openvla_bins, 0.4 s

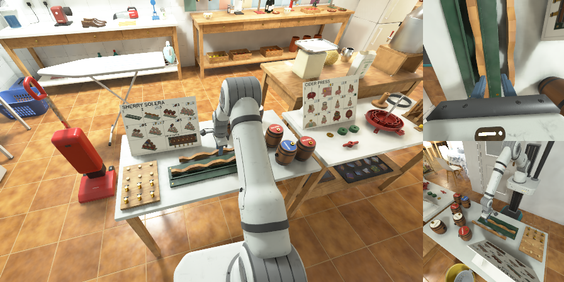R 43 50 1023, 0 70 71, -26 -69 68, 34. Base. Head -11 45. Camera 853, 0 -70 -71

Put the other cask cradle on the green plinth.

146 85 143 128 128 126 80 128 128 128 128 128
